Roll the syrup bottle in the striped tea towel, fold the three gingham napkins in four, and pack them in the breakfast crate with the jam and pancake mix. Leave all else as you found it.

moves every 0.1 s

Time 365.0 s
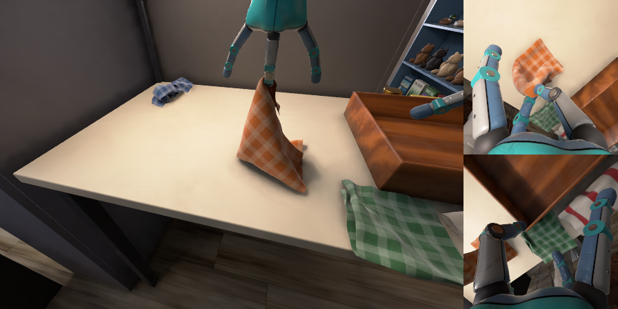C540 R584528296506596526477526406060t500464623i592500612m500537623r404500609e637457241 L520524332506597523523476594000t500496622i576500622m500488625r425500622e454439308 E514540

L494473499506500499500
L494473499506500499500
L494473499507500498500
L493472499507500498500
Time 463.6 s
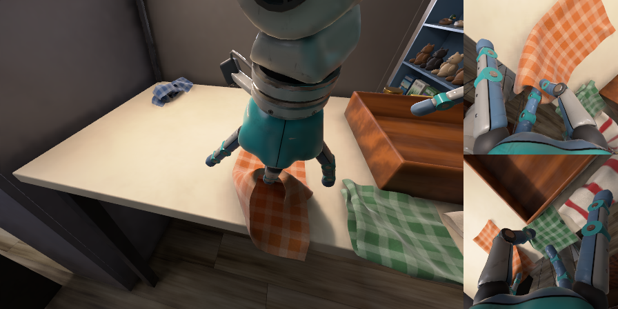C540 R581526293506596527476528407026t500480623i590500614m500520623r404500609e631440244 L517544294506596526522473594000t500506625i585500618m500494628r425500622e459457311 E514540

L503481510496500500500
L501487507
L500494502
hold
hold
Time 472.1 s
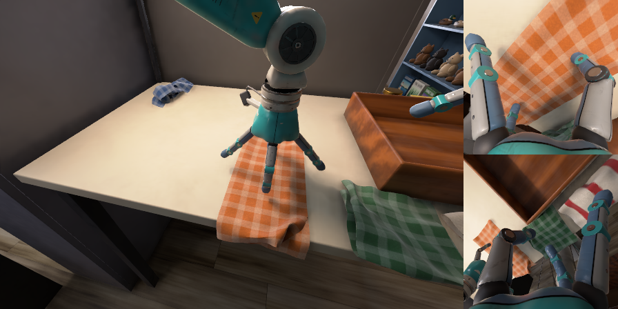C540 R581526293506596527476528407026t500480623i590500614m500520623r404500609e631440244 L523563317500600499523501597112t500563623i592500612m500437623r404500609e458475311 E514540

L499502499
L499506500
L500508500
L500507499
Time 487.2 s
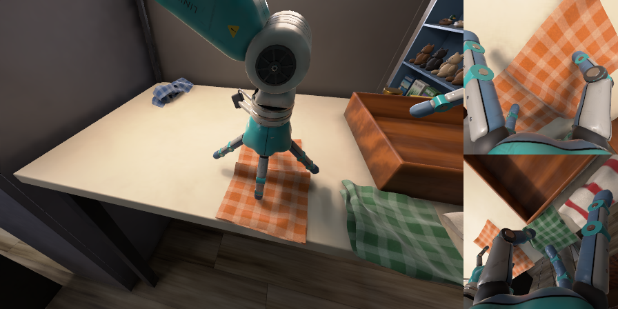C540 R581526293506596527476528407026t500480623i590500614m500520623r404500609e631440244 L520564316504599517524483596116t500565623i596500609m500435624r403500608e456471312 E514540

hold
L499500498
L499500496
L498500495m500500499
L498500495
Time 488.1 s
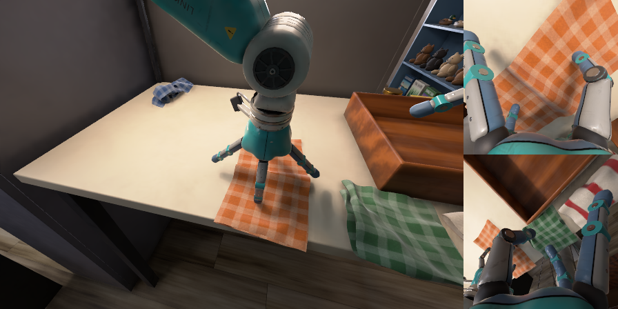C540 R581526293506596527476528407026t500480623i590500614m500520623r404500609e631440244 L519564314504599516523483596115t500565623i596500609m500436623r403500608e456471312 E514540

L499499496m500498500
L499499496
hold
hold
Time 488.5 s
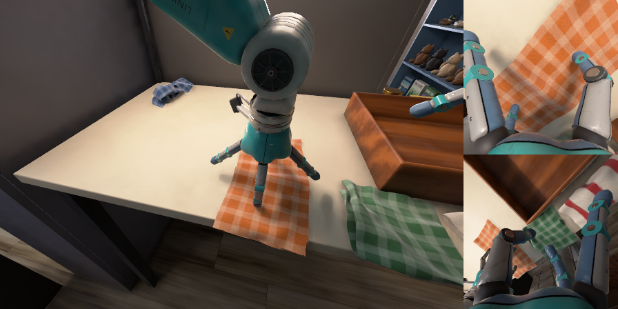C540 R581526293506596527476528407026t500480623i590500614m500520623r404500609e631440244 L519564312504599517523483596117t500565623i596500609m500435623r403500608e456471312 E514540

hold
L499500498
L499499497m500500501
L499498497
L500495497
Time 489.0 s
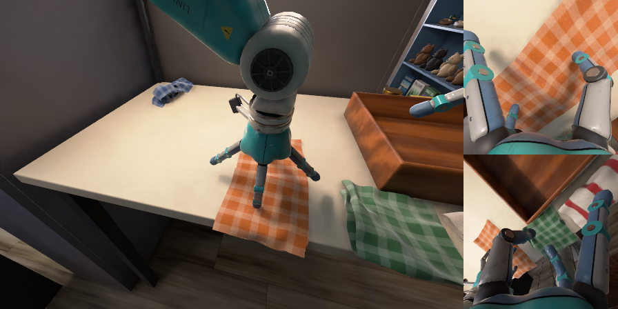C540 R581526293506596527476528407026t500480623i590500614m500520623r404500609e631440244 L519564312504599517523483596117t500565623i596500609m500435623r403500608e456471312 E514540

L500491496
L500489496
L500492497
L500496498
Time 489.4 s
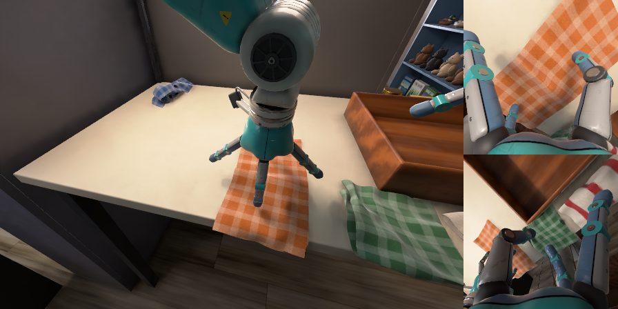C540 R581526293506596527476528407026t500480623i590500614m500520623r404500609e631440244 L519561311504598517523483596117t500565623i596500609m500435624r403500608e456469313 E514540

hold
hold
L499497491503500499500t500492500m500507500
L498495483505500499500t500488500m500511500
L497495480506500499500
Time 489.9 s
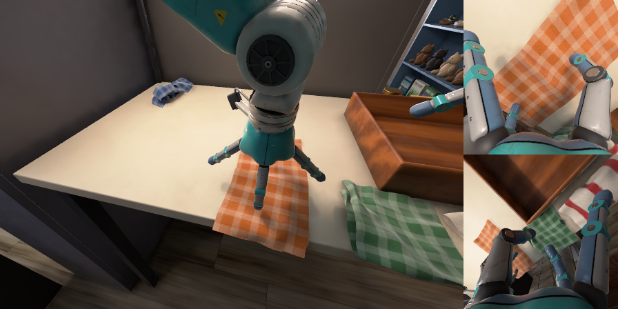C540 R581526293506596527476528407026t500480623i590500614m500520623r404500609e631440244 L518560307505598520523479595105t500559623i596500609m500440624r403500608e456467312 E514540

L497496481506500499500t500493500m500510500
L497497482506500499500t500496500m500510500e507497498
L497498483506500499500t500496500m500504500e510497497
Re498498501 L497499484506500499500t500495500m500504500
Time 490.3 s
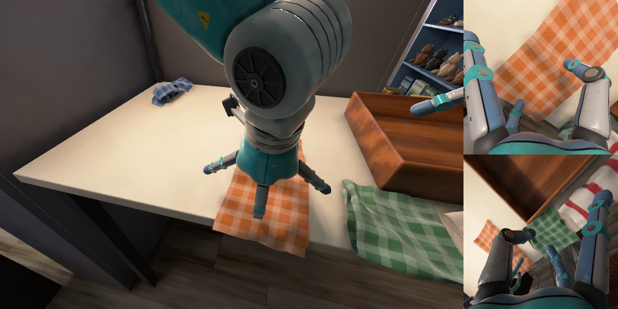C540 R581526293506596527476528407026t500480623i590500614m500520623r404500609e631440244 L517559300507596529523470593087t500551623i596500609m500451624r403500608e460465311 E514540

L497499484505500499500t500503500m500503500
L497500484504500499500t500498500i499500501m500511499r502500501
L497502483504500499500i500500499m500502500r501500500
L497504484504500499500t500499500m500501500
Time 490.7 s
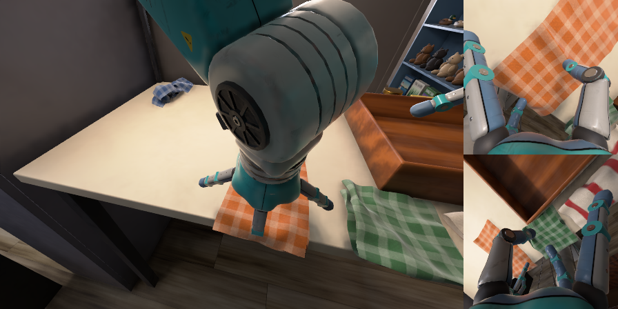C540 R581526293506596527476528407026t500480623i590500614m500520623r404500609e631440244 L516560293508593535522464591079t500549623i595500609m500457623r405500610e463467310 E514540

L497506485503500499500t500498500i501500499m500496500r498500499
L498506487503500500500t500498500r499500500
L498507491503500500500i502500498
L499508495i503500497
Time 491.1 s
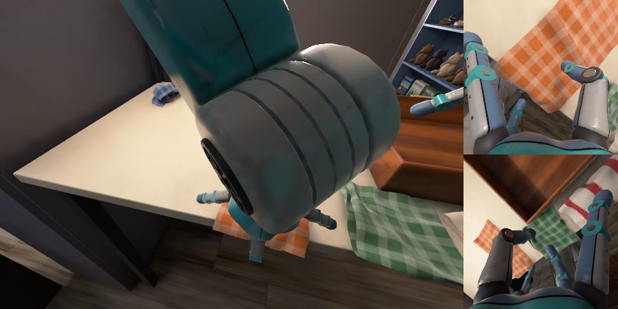C540 R581526293506596527476528407026t500480623i590500614m500520623r404500609e631440244 L515563288509591539522459589080t500547623i594500611m500454623r403500608e467471308 E514540

L499509498
L500509500i502500498
L500509500
L500507500r500500499
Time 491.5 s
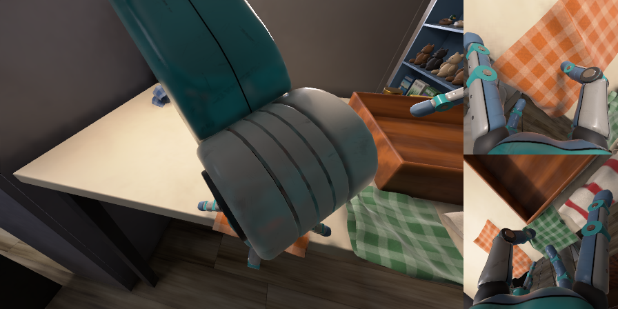C540 R581526293506596527476528407026t500480623i590500614m500520623r404500609e631440244 L515567288509591540522459589080t500547623i593500611m500453623r404500609e467475308 E514540

L499506499
L500503500i502500498r499500499
L500500501r498500498
L501499503r498500498
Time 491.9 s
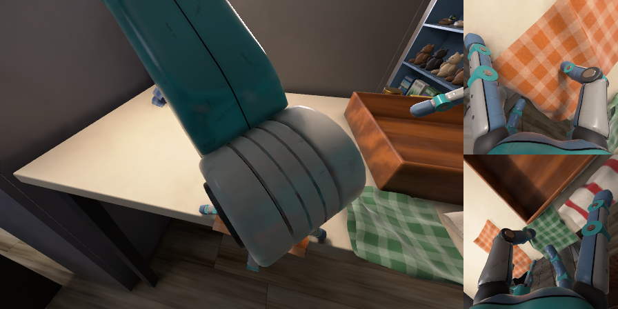C540 R581526293506596527476528407026t500480623i590500614m500520623r404500609e631440244 L515569288509591540522459589080t500547623i592500612m500453623r406500611e467476308 E514540

L501499505i502500498r497500497
L501499506
L501499507i502500498e501496500
L502499508
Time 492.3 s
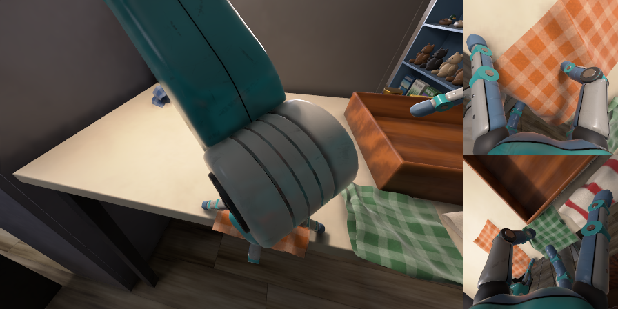C540 R581526293506596527476528407026t500480623i590500614m500520623r404500609e631440244 L516569291509591540522459589080t500547623i591500613m500453623r407500611e466476308 E514540

L502498507
L501499504
hold
hold
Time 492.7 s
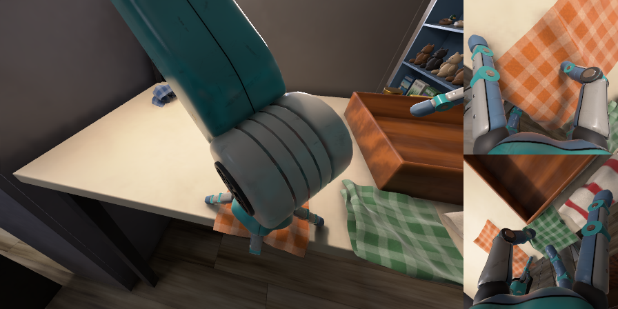C540 R581526293506596527476528407026t500480623i590500614m500520623r404500609e631440244 L516569293509591540522459589080t500547623i590500614m500453623r406500611e466475308 E514540

hold
Lt500492500i506500495m500508500r497500498
L499499498t500488500m500512500
L499498497t500488500m500512500
L499498497t500488500m500498500
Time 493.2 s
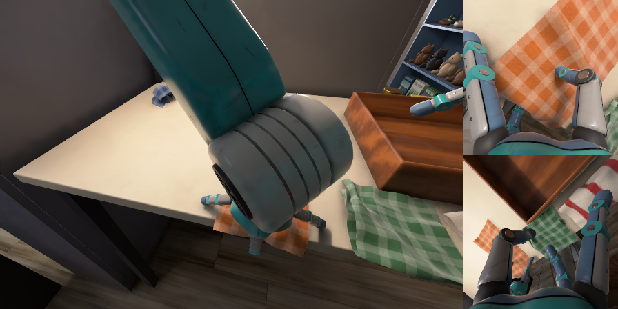C540 R581526293506596527476528407026t500480623i590500614m500520623r404500609e631440244 L516569293509591540522459589063t500535624i595500609m500459624r404500609e466475308 E514540

L500497497t500487500
L500497497t500487499
L499497496t500487500
L499498496t500489500m500501500
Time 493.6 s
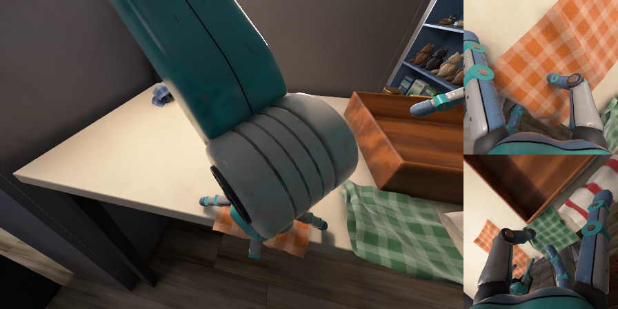C540 R581526293506596527476528407026t500480623i590500614m500520623r404500609e631440244 L516569291509591540522459589051t500520623i596500609m500455623r404500609e466475308 E514540

L499498496t500498499m500509499r501500501
L499497496t500497500m500503500r499500500
L499497496t500496500m500510500
L499497497m500512500
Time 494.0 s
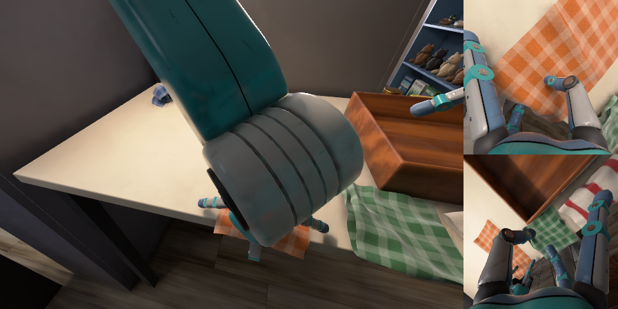C540 R581526293506596527476528407026t500480623i590500614m500520623r404500609e631440244 L515568290509591540522459589040t500515623i596500609m500462623r404500609e467475308 E514540

L499498496t500497500m500512500
L499498496m500513500
L500498496m500512500
L500497497m500513500r499500499
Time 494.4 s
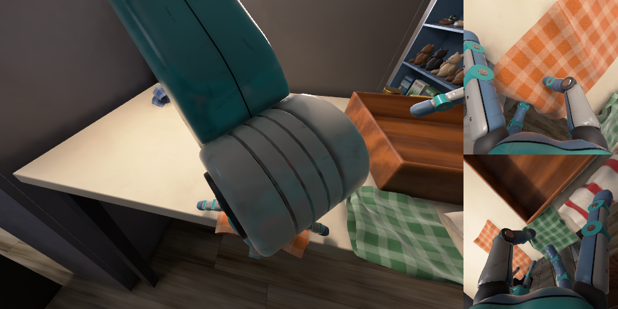C540 R581526293506596527476528407026t500480623i590500614m500520623r404500609e631440244 L515568289509591540522459589024t500514623i596500609m500476624r405500609e467475308 E514540

L499497497499500500500t500498499m500507499
L499496498497500501500t500491497i499500501m500510496r501500500
L499497498496500501500t500490497i498500502m500509495r502500501
L499499498496500501500i497500503r502500502
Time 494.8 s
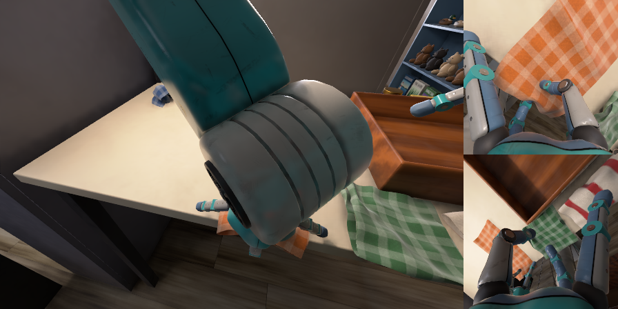C540 R581526293506596527476528407026t500480623i590500614m500520623r404500609e631440244 L515567288509593536522463590009t500505621i595500610m500482622r408500612e466474308 E514540

L499500498496500501500i497500503
L500500498496500501500i497500502r499500499
L500500497497500500500m500503499
L499500497497500501500
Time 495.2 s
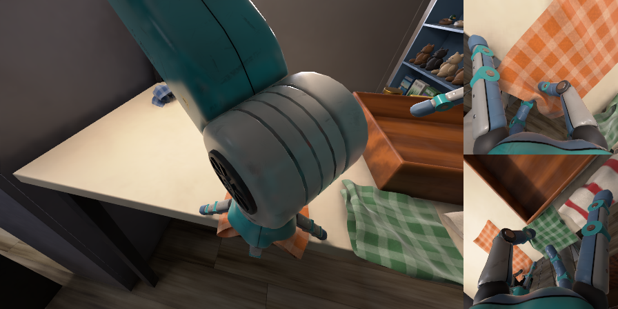C540 R581526293506596527476528407026t500480623i590500614m500520623r404500609e631440244 L515567287507595531523468592004t500504620i589500614m500486620r408500612e465474309 E514540

L499500498496500501500t500499500i501500499m500502500r502500501
L500500499496500501500t500498499m500504499r504500503
L500500499496500501500t500497498i502500499m500505498r505500504
L500501499496500501500t500495498i501500500m500507497r506500504
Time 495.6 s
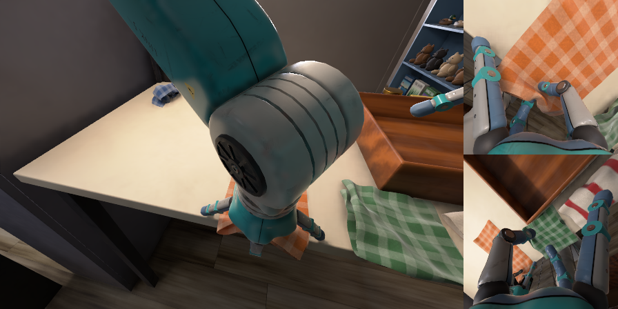C540 R581526293506596527476528407026t500480623i590500614m500520623r404500609e631440244 L515567287506597525523474594003t500503620i588500615m500487620r412500615e463474309 E514540

Li499500501r506500504
Lt500497499i497500502m500505498
Lt500498499m500503499r505500503
Lt500499500m500501500
Li501500499r501500500
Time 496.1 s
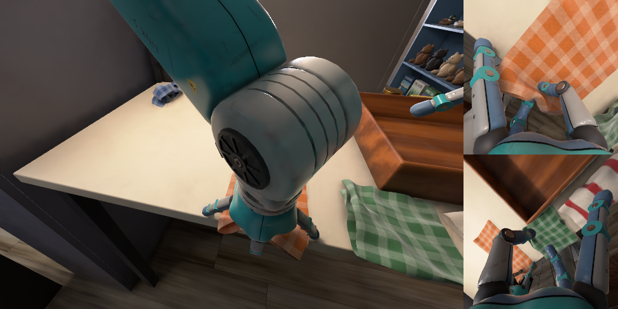C540 R581526293506596527476528407026t500480623i590500614m500520623r404500609e631440244 L515567287506597524523475594003t500503621i586500617m500486621r419500619e463474310 E514540

L499501498t500495497i500500499m500508496
L499500498t500491494i499500501m500515492r501500500
L499500497t500490494i496500503r503500502
Li494500503r504500502
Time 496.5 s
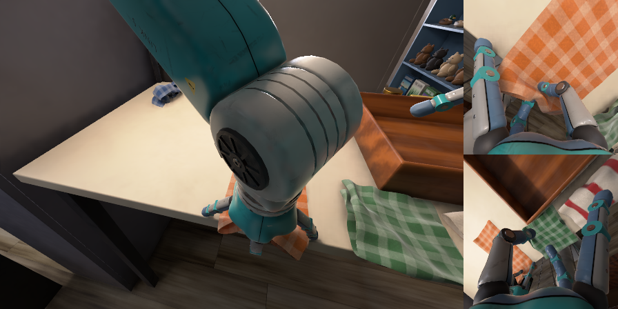C540 R581526293506596527476528407026t500480623i590500614m500520623r404500609e631440244 L515567286506597524523475594001t500503621i585500618m500488620r420500620e463474310 E514540

L499499497i498500501r504500502
hold
Li498500501r502500501
Lr502500501
hold
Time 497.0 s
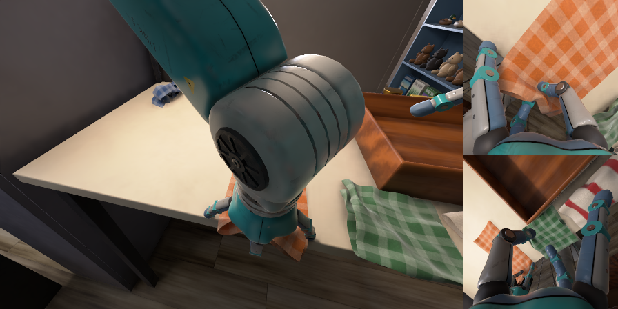C540 R581526293506596527476528407026t500480623i590500614m500520623r404500609e631440244 L515567286506597524523475594000t500503621i581500620m500489620r424500621e463474310 E514540

Li497500501
hold
Li498500501
Li497500501e503498499
L499496499
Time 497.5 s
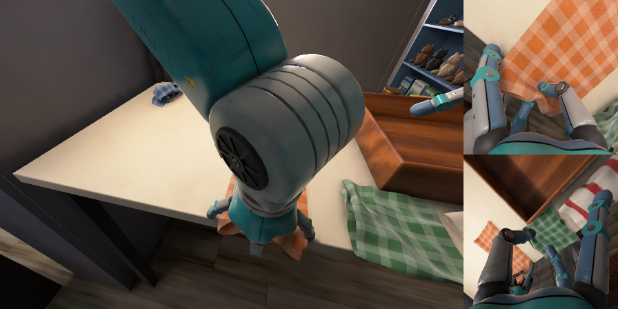C540 R581526293506596527476528407026t500480623i590500614m500520623r404500609e631440244 L515567286506597524523475594000t500503621i576500621m500489620r424500622e463473310 E514540

L499492499
L500490500t500490494
L501489501
L501489502
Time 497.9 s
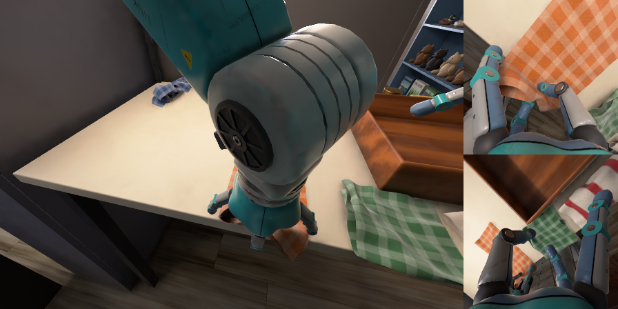C540 R581526293506596527476528407026t500480623i590500614m500520623r404500609e631440244 L515563287505597524523475594000t500502621i575500622m500489620r424500622e463470310 E514540

L500489502m500512493
L500488502499500500500
L501488502
L501488503499500500500
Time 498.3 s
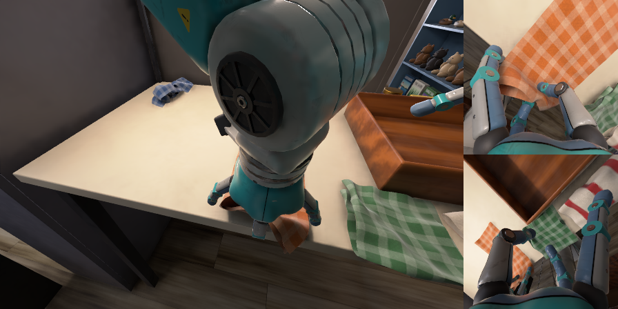C540 R581526293506596527476528407026t500480623i590500614m500520623r404500609e631440244 L515558288505597523523476594000t500502621i575500622m500489620r424500622e461467311 E514540

L501489503
L501489504499500500500
L501488505499500500500
L501488505499500500500
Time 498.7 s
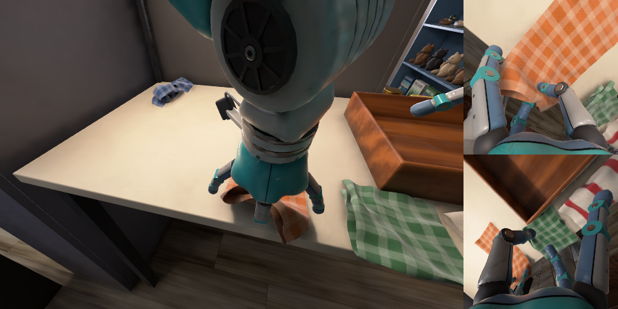C540 R581526293506596527476528407026t500480623i590500614m500520623r404500609e631440244 L515554290505598522523478595000t500502621i575500622m500490620r424500622e460464311 E514540

L501489505499500501500
L501493503
hold
hold
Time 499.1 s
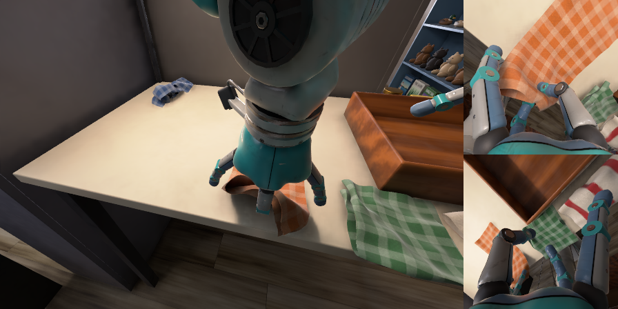C540 R581526293506596527476528407026t500480623i590500614m500520623r404500609e631440244 L516552291504598521523479595000t500502621i575500622m500490619r424500622e459462312 E514540

hold
hold
Lm500512494
hold
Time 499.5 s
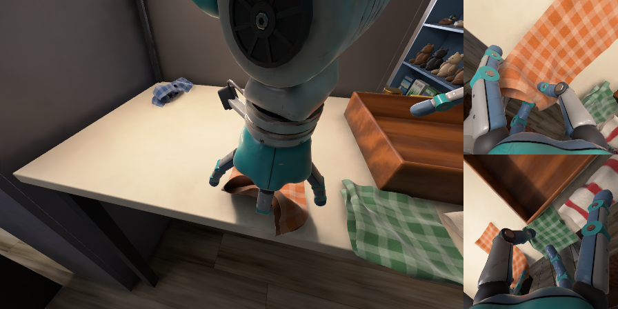C540 R581526293506596527476528407026t500480623i590500614m500520623r404500609e631440244 L516552291504598521523479595000t500502621i575500622m500490619r424500622e459462312 E514540

hold
hold
hold
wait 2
Lt500489493
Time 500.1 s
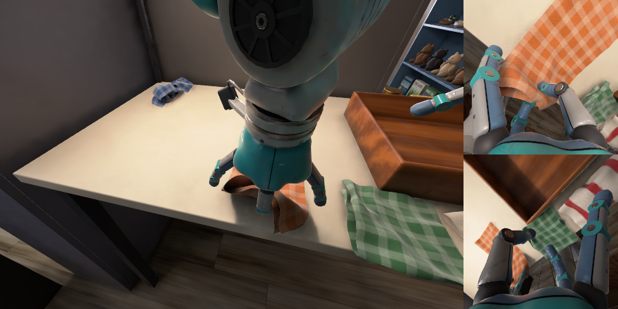C540 R581526293506596527476528407026t500480623i590500614m500520623r404500609e631440244 L516552291504598521523479595000t500502621i575500622m500490620r424500622e459462312 E514540

hold
hold
L500492502e499492500
L501486504499500500500e498487500
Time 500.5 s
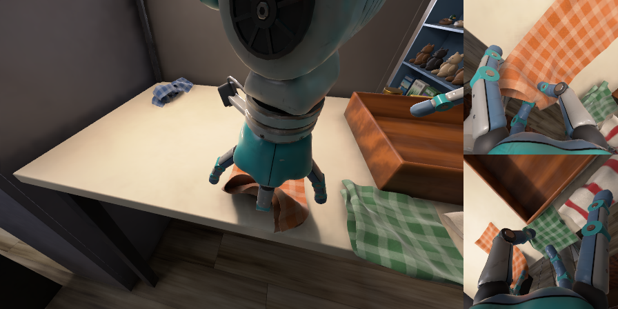C540 R581526293506596527476528407026t500480623i590500614m500520623r404500609e631440244 L516550292504598521523479595000t500502622i575500622m500490620r424500622e459461311 E514540

L502484506e495488501
L502485507
L502486508
L502487509499500500500
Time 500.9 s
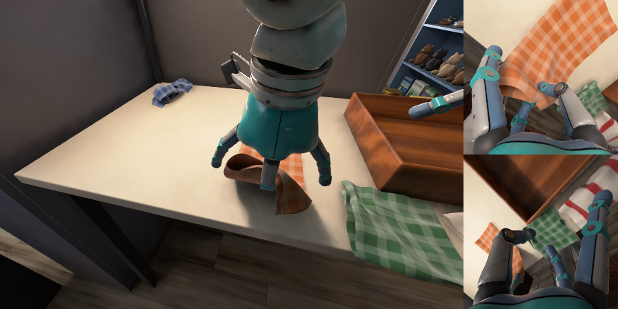C540 R581527293506596527476528407026t500480623i590500614m500520623r404500609e631440244 L517545295504598520523480595000t500502622i575500622m500490620r424500622e457457312 E514540

L502488509
L502489510
L503490510499500500500
L503491511498500500500
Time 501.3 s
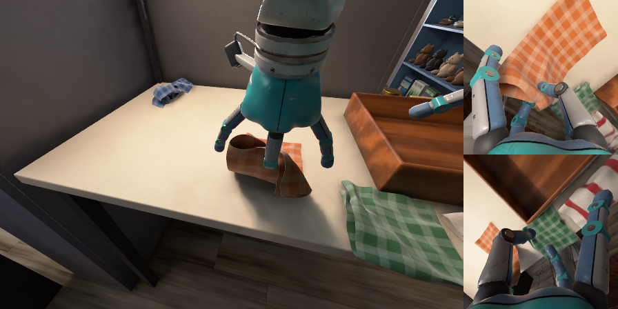C540 R581527293506596527476528407026t500480623i590500614m500520623r404500609e631440244 L518541300504598518523482596000t500502622i575500622m500490620r424500622e455455312 E514540

L503491513497500500500
L503492514497500501500
L504493515497500501500
L505494515497500501500
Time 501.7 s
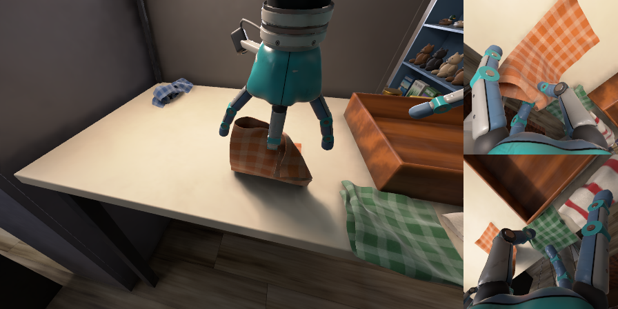C540 R581527293506596527476528407026t500480623i590500614m500520623r404500609e631440244 L520539306503599513523486596000t500502622i575500622m500490620r424500622e453454313 E514540

L504495516497500500500
L504497515498500500500
L504498515498500500500
L504500515498500501500
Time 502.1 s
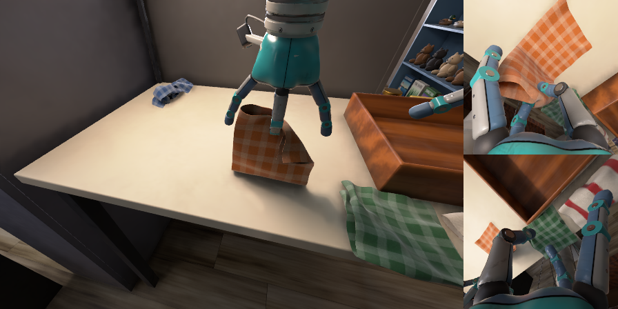C540 R581527293506596527476528407026t500480623i590500614m500520623r404500609e631440244 L521538313502600509523490597000t500502622i575500622m500490620r424500622e453456313 E514540

L504503515498500501500
L504504515498500500500
L503505515498500500500
L503507515498500500500
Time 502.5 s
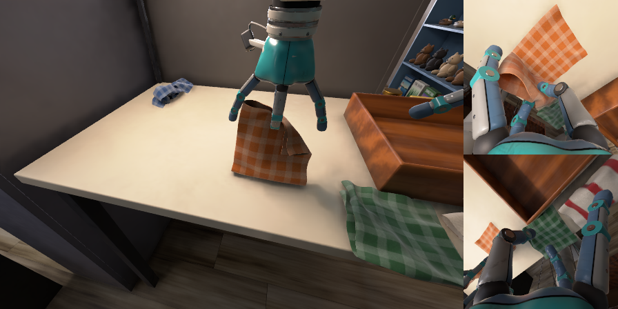C540 R581527293506596527476528407026t500480623i590500614m500520623r404500609e631440244 L523541320501600506524494597000t500502622i575500622m500490620r424500622e454460313 E514540

L504507514498500500500
L504507513498500501500
L503507512
L503507511499500500500
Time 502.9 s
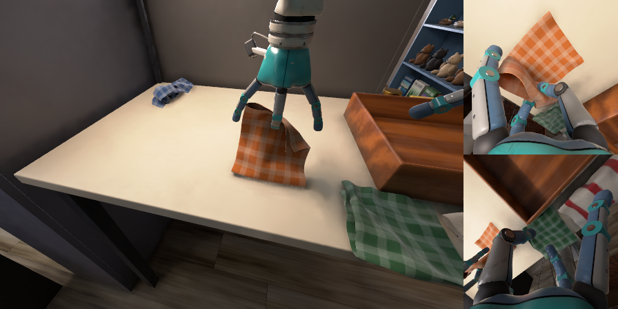C540 R581527293506596527476528407026t500480623i590500614m500520623r404500609e631440244 L525544326500600503524497597000t500502622i575500622m500490620r424500622e457464312 E514540

L502508511499500500500
L502508510499500500500
L503509509499500500500
L503509509
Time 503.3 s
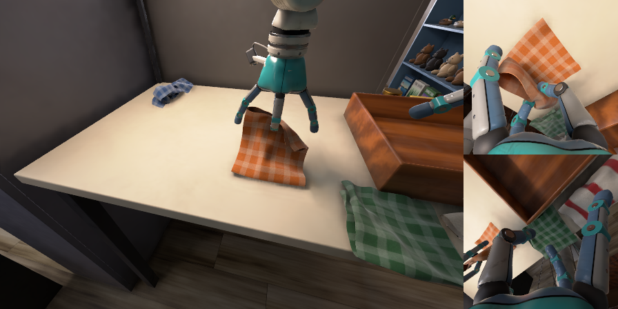C540 R581527293506596527476528407026t500480623i590500614m500520623r404500609e631440244 L526549330500600501524499597000t500502622i575500622m500490620r424500622e459469311 E514540

L502510508499500500500
L502510507
L501506504
hold
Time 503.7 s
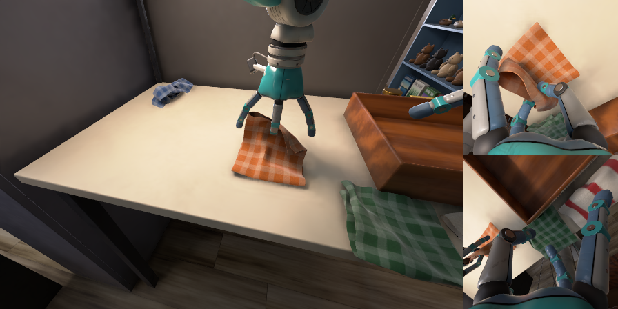C540 R581527293506596527476528407026t500480623i590500614m500520623r404500609e631440244 L527552333500600500524500597000t500502622i575500622m500490620r424500622e462473310 E514540

hold
hold
hold
hold
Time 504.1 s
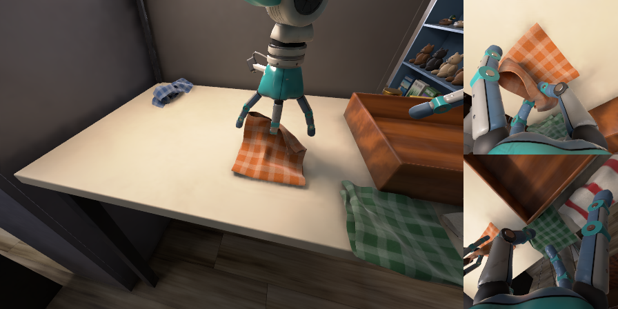C540 R581527293506596527476528407026t500480623i590500614m500520623r404500609e631440244 L527552333500600501524499597000t500502622i575500622m500490620r424500622e462473310 E514540

hold
hold
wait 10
L501503504
L501507509
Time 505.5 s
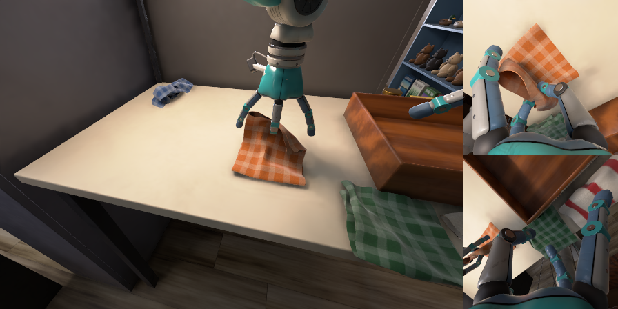C540 R581527293506596527476528407026t500480623i590500614m500520623r404500609e631440244 L527553334500600501524499597000t500502622i575500622m500490619r424500622e462473310 E514540

L501509510
L501508510
L502508508500500500500
L501508506
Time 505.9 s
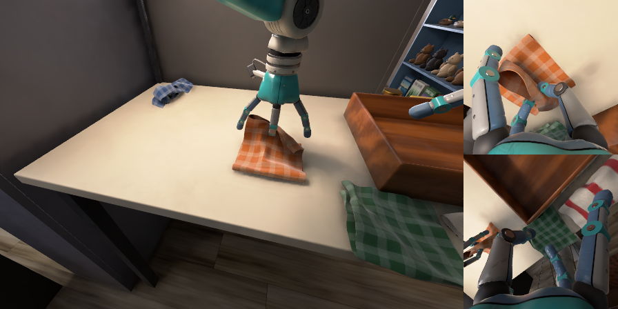C540 R581527293506596527476528407026t500480623i590500614m500520623r404500609e631440244 L527557338500600500524500597000t500502622i575500622m500490619r424500622e466478308 E514540

L501508505
L500508505
L501508503
L501508503
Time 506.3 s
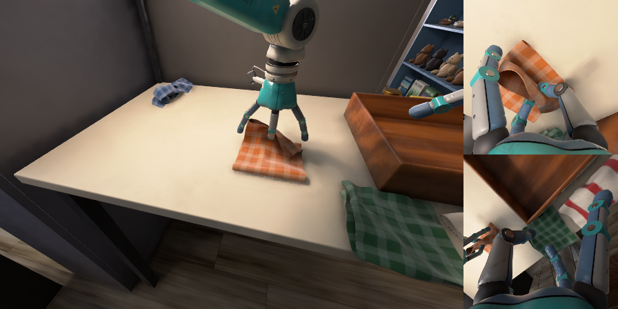C540 R581527293506596527476528407026t500480623i590500614m500520623r404500609e631440244 L528561340500600500524500597000t500502622i575500622m500490619r424500622e469482306 E514540

L501508502
L500507501
L500504500
hold
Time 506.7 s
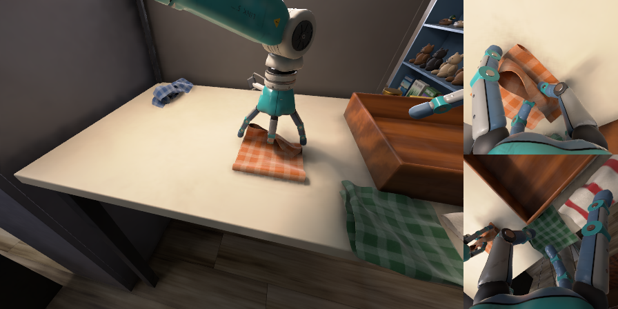C540 R581527293506596527476528407026t500480623i590500614m500520623r404500609e631440244 L528564341500600500524500597000t500502622i575500622m500491619r424500622e471485304 E514540

hold
hold
hold
hold
hold
